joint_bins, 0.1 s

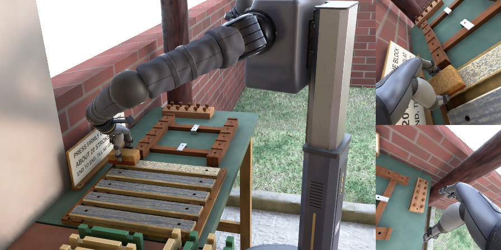R joints 44 70 -36 144 56 -91 61, 409 -252 284, 0 0 -100, 100 0 0, 96, tips 15 -12 123, 21 106 124, 4 106 125, -13 107 122, -28 104 102. L joints 64 59 -94 85 118 -42 -70, 502 280 42, 0 0 -100, -28 96 0, 48, tips 16 -14 124, 24 -77 125, 6 -77 125, -10 -43 56, -22 -42 51. Torso joints 774. Base. Camera -424 1211 691, 52 -76 -39, -83 -55 -5

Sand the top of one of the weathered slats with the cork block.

127 128 127 127 127 129 127 255 128 128 128 128 128 128 128 128 128 128 128 128 128 128 128 128 141 117 158 105 144 151 86 129 129 128 128 128 128 128 129 128 128 128 128 128 128 128 129 128 128 128
